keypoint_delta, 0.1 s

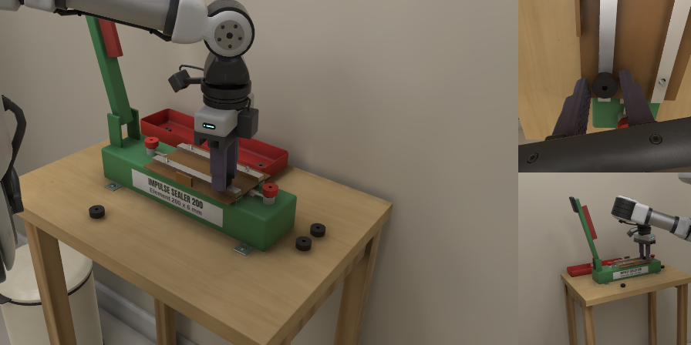R -34 390 673, 0 100 0, 34 0 94, 31. Base. Camera 487, 2 49 87, 100 -5 0

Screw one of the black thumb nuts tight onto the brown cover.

R500500500511500529490501471 B500500500
